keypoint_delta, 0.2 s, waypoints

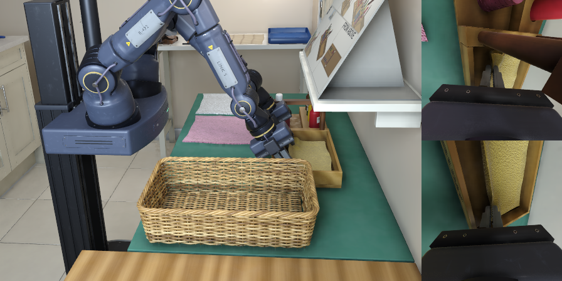R 198 576 1159, 55 83 -6, 83 -55 -10, 4. L 220 577 1339, 55 84 -7, 83 -55 -10, 5. Base. Camera 611, -1 39 92, 100 4 0

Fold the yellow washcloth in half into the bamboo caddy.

R500501500501499499494505500 L499502500503497499496502500 B500500501
